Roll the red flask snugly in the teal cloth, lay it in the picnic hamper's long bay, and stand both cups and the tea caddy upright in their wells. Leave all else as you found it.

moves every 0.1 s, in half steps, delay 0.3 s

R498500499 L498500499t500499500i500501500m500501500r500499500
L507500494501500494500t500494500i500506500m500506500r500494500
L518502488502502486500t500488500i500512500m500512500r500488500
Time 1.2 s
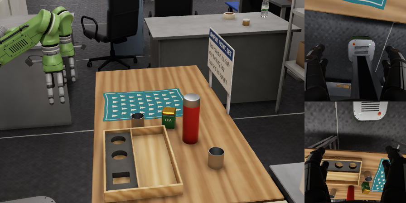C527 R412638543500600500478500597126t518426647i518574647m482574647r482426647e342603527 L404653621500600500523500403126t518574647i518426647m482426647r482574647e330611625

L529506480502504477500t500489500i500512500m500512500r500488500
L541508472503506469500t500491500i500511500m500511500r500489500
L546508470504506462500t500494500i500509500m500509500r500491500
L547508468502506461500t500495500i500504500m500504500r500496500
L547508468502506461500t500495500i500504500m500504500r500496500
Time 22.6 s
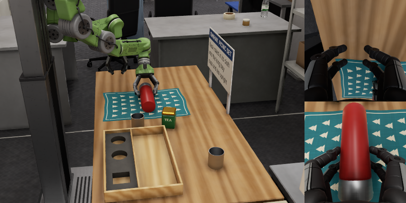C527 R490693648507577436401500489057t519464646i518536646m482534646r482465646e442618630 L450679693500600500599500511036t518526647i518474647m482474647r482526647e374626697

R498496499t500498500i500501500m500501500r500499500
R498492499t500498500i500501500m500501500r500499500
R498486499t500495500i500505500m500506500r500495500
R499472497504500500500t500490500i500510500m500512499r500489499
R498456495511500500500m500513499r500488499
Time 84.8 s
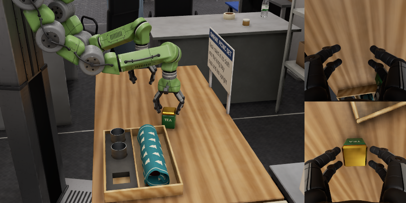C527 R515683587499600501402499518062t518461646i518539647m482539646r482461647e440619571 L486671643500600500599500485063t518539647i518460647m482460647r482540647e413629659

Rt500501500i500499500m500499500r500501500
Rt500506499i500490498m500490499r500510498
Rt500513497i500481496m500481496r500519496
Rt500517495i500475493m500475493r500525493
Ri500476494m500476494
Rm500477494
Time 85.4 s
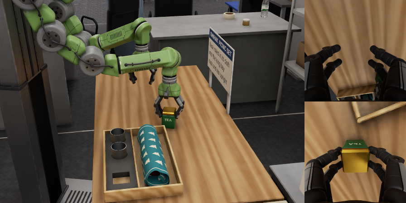C527 R516687587499600501402499518053t518466647i518535647m482535646r482466647e440619571 L486671643500600500599500485063t518539647i518460647m482460647r482540647e413629659

Rt500516496
hold
R498494499
R498468499500498500500
R498436499500496500500
R498408499500494500500
R494398493500492500500
R482414466500492500500
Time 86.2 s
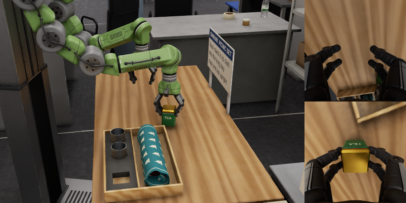C527 R515684587499600501402499517050t518467646i518534646m482533646r482467646e440619571 L486671643500600500599500485063t518539647i518460647m482460647r482540647e413629659

R467438435499492502500
R458466411499492502500
R454488401499492502500
R453498398499492502500
R453500398499492502500
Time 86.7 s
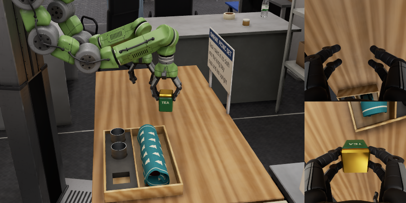C527 R511661578500600501400500510050t518467646i518534646m482533646r482467646e437616568 L486671643500600500599500485063t518539647i518460647m482460647r482540647e413629659

R451500397497492501500
R451500399498492499500
R452500400500492500500
R452498400499492502500
R451498399497492501500
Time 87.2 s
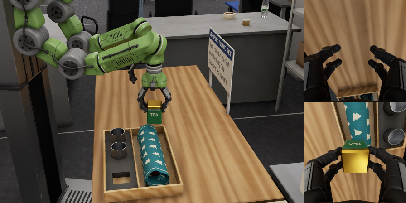C527 R499661550500600501400500502050t518467646i518534646m482533646r482467646e426617559 L486671642500600500599500485063t518539647i518460647m482460647r482540647e413629659

R451500399497492501500
R452500400499494502500
R452498400499494502500
R452498400498492499500
R453500403498492499500
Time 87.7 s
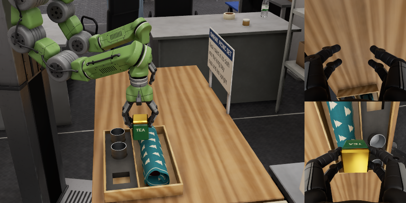C527 R486661523499600501400500495050t518467646i518534646m482533646r482467646e418617553 L486671642500600500599500485063t518539647i518460647m482460647r482540647e413629659

R454506405497494501500
R459516414497494501500
R471538441
R484554471498498499500
R493558490
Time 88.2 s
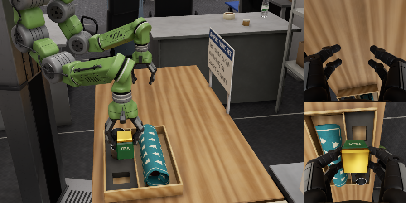C527 R474662496499600501401499489050t518467646i518534646m482533646r482467646e416615545 L486671642500600500599500485063t518539647i518460647m482460647r482540647e413629659

R497552501
R498530504
hold
R498498504
hold
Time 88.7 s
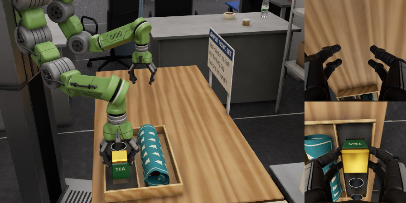C527 R471676490499600501401499487050t518467646i518534646m482533646r482467646e416619542 L486671642500600500599500485063t518539647i518460647m482460647r482540647e413629659

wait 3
R498496504
hold
hold
R499498502
hold
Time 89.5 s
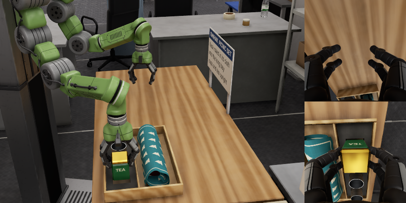C527 R471677490500600500401500487050t518467646i518534646m482533646r482467646e415620542 L486671642500600500599500485063t518539647i518460647m482460647r482540647e413629659

R499502502500498500500
R498510504
R498516504500498500500
R497518501
R497518501
R497520501
R499518502
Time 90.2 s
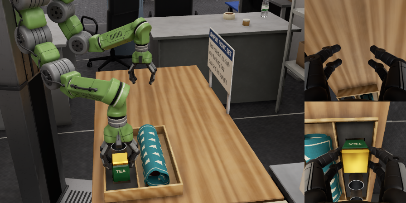C527 R472679490499600500401499486050t518467646i518534646m482533646r482467646e415621543 L486671642500600500599500485063t518539647i518460647m482460647r482540647e413629659

R497514501
R499508502
hold
hold
hold
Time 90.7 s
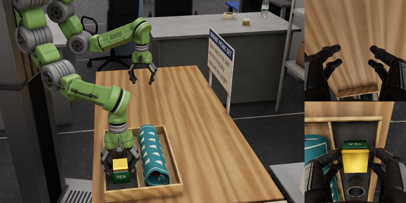C527 R471684490499600500401499486050t518467646i518534646m482533646r482467646e415622543 L486671642500600500599500485063t518539646i518460647m482460647r482540647e413629659

hold
R497498501t500512498i500482496m500482496r500518496
Rt500504499i500494499m500494499r500506499
Rt500499500i500501500m500501500r500499500
R499496502t500499500r500499500
R499492502t500499500i500502500m500502500r500499500
R497488501t500498500i500502500m500502500r500498500
R497480501t500494500i500506500m500506500r500494500
R499470502t500491500i500509500m500509500r500491500
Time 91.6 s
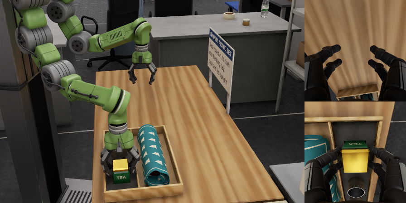C527 R472684490499600500401499486054t518465646i518535646m482535646r482465646e415622543 L486671642500600500599500485063t518539647i518460647m482460647r482540647e413629659

R499446502i500507500
R497424501
R497414501
R499414502
R499432502
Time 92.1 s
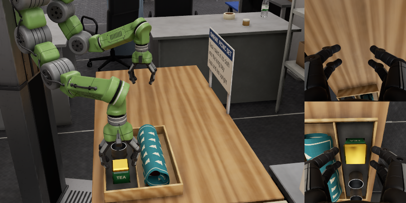C527 R471675490500600500401500486071t518456646i518543646m482543646r482457646e415620543 L486671642500600500599500485063t518539647i518460647m482460647r482540647e413629659

R499454502
R500476500
hold
R497498501
hold
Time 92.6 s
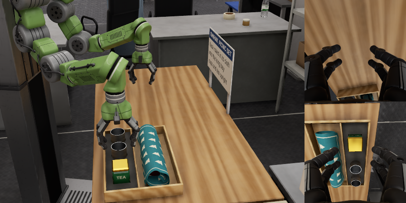C527 R471657490500600500401500486072t518456646i518544646m482544646r482456646e417613541 L486671642500600500599500485063t518539647i518460647m482460647r482540647e413629659

hold
hold
hold
hold
hold
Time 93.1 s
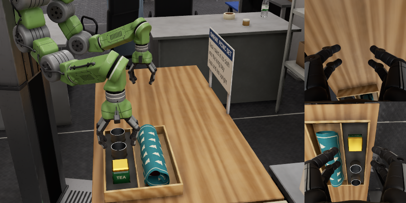C527 R471657490499600500401499486072t518456646i518544646m482544646r482456646e417612541 L486671642500600500599500485063t518539647i518460647m482460647r482540647e413629659

hold
hold
hold
hold
hold
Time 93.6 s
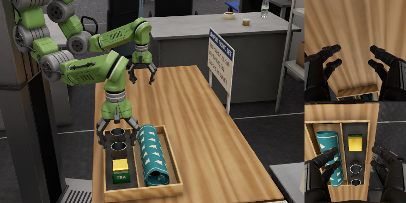C527 R471657490499600500401499486072t518456646i518544646m482544646r482456646e417612541 L486671642500600500599500485063t518539647i518460647m482460647r482540647e413629659

done
